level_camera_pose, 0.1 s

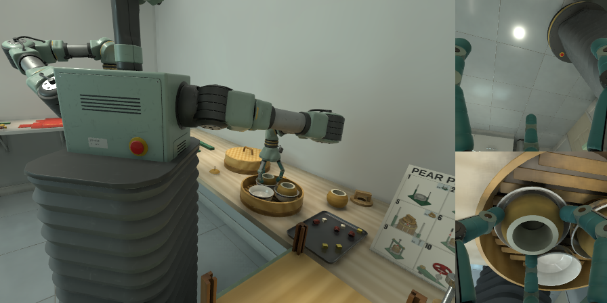R 206 413 928, 0 100 0, 28 0 -96, 74, tips 0 -44 146, 40 23 146, -39 23 146. L -497 140 991, 0 100 0, 99 0 -14, 142, tips 0 82 147, 71 -41 147, -71 -41 147. Base. Camera 490, 2 30 95, 100 -5 0
R551603482500600500528500404074t500500500i500500500m500500500 L376535498500600500599500486142t500500500i500500500m500500500 B500500500

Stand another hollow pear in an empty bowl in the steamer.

R551603482500600500528500404079t500497500i502501500m498501500
